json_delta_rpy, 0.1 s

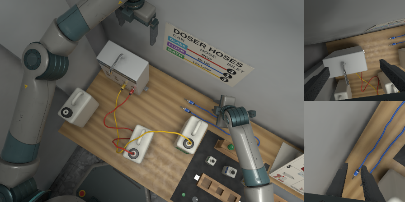R 783 -171 968, 30 22 -93, -83 -42 -37, 34. L 753 240 1263, 0 0 -100, 0 -100 0, 128. Camera 422 -56 2000, 20 13 -97, 57 -82 0

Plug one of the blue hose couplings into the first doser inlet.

{"right": {"position": {"x": -4.9, "y": 6.1, "z": -4.6}, "rotation": {"roll": 0.8, "pitch": 3.6, "yaw": -1.0}}}
